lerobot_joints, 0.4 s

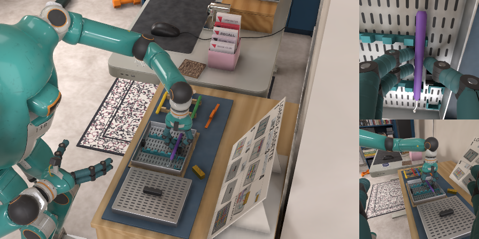R joints 23 46 26 121 124 -73 44, 402 -214 1046, 22 97 -7, 97 -22 -1, 126, tips 0 -75 146, 12 74 147, -12 74 147. L joints 76 44 -49 86 -111 97 54, 534 157 773, -6 -1 -100, 100 5 -6, 11, tips 0 15 145, 12 -14 147, -12 -14 147. Torso joints 419. Base. Camera 968 -1088 2110, -24 69 -68, 95 32 0
{"right_j1.pos": 23.0, "right_j2.pos": 46.0, "right_j3.pos": 26.0, "right_j4.pos": 120.7, "right_j5.pos": 124.1, "right_j6.pos": -72.6, "right_j7.pos": 44.0, "right_grip.pos": 100, "right_thumb_x.pos": 0.0, "right_thumb_y.pos": -74.9, "right_thumb_z.pos": 145.6, "right_index_x.pos": 11.5, "right_index_y.pos": 73.6, "right_index_z.pos": 146.7, "right_middle_x.pos": -11.5, "right_middle_y.pos": 73.6, "right_middle_z.pos": 146.7, "left_j1.pos": 75.8, "left_j2.pos": 43.6, "left_j3.pos": -48.9, "left_j4.pos": 85.5, "left_j5.pos": -110.9, "left_j6.pos": 96.9, "left_j7.pos": 53.5, "left_grip.pos": 9, "left_thumb_x.pos": 0.0, "left_thumb_y.pos": 14.5, "left_thumb_z.pos": 145.5, "left_index_x.pos": 11.5, "left_index_y.pos": -14.0, "left_index_z.pos": 146.9, "left_middle_x.pos": -11.5, "left_middle_y.pos": -14.0, "left_middle_z.pos": 146.9, "t1.pos": 419.0, "forward.pos": 0.0, "left.pos": 0.0, "turn_left.pos": 0.0}

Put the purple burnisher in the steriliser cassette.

{"right_j1.pos": 22.9, "right_j2.pos": 46.0, "right_j3.pos": 26.1, "right_j4.pos": 120.7, "right_j5.pos": 124.1, "right_j6.pos": -72.6, "right_j7.pos": 44.0, "right_grip.pos": 100, "right_thumb_x.pos": 0.0, "right_thumb_y.pos": -74.9, "right_thumb_z.pos": 145.6, "right_index_x.pos": 11.5, "right_index_y.pos": 73.6, "right_index_z.pos": 146.8, "right_middle_x.pos": -11.5, "right_middle_y.pos": 73.6, "right_middle_z.pos": 146.8, "left_j1.pos": 76.7, "left_j2.pos": 44.5, "left_j3.pos": -48.2, "left_j4.pos": 86.9, "left_j5.pos": -109.8, "left_j6.pos": 98.5, "left_j7.pos": 54.2, "left_grip.pos": 11, "left_thumb_x.pos": 0.0, "left_thumb_y.pos": 14.9, "left_thumb_z.pos": 145.4, "left_index_x.pos": 11.5, "left_index_y.pos": -14.5, "left_index_z.pos": 146.8, "left_middle_x.pos": -11.5, "left_middle_y.pos": -14.5, "left_middle_z.pos": 146.9, "t1.pos": 419.0, "forward.pos": 0.0, "left.pos": -0.3, "turn_left.pos": 0.0}
